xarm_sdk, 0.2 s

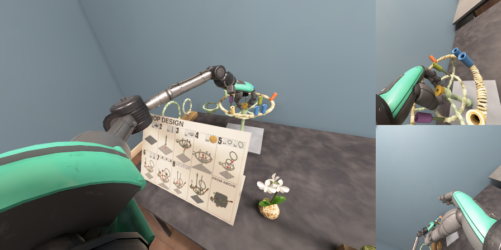R 470 -223 535, 12 99 4, 99 -12 -5, 96, tips 15 -12 123, 21 106 124, 4 106 125, -13 107 122, -28 104 102. L 683 331 202, 23 2 -97, -79 58 -18, 21, tips 17 -27 124, 24 -62 124, 7 -65 125, -10 -41 58, -21 -41 52. Base. Head 48 28. Camera 152 68 521, 48 66 -57, 73 -67 -15
right.set_servo_cartesian([470.4, -222.9, 535.1, -50.7, -86.3, -46.2])
right.set_gripper_position(850)
right.move_thumb(15.0, -12.0, 123.1)
right.move_index(21.1, 105.6, 124.2)
right.move_middle(4.0, 106.3, 125.3)
right.move_ring(-12.5, 106.7, 121.6)
right.move_little(-28.1, 104.4, 102.2)
left.set_servo_cartesian([682.6, 330.7, 202.2, -169.6, 8.8, -124.5])
left.set_gripper_position(186)
left.move_thumb(17.1, -27.3, 123.9)
left.move_index(23.5, -61.9, 124.3)
left.move_middle(6.7, -64.8, 124.7)
left.move_ring(-9.5, -40.6, 57.7)
left.move_little(-21.4, -41.1, 52.0)
base.move(0.0, 0.0, 0.0)
head.move(48.3, 27.6)

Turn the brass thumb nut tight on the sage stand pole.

right.set_servo_cartesian([471.2, -222.6, 534.9, -51.1, -86.3, -45.8])
left.set_servo_cartesian([684.7, 330.8, 202.7, -168.5, 8.8, -135.4])
left.set_gripper_position(56)
left.move_thumb(13.1, -38.3, 120.8)
left.move_index(23.3, -60.4, 123.9)
left.move_middle(6.4, -59.1, 122.7)
left.move_ring(-9.6, -40.8, 57.5)
left.move_little(-21.3, -41.7, 51.2)
base.move(0.1, 0.0, 0.0)
head.move(48.2, 27.5)
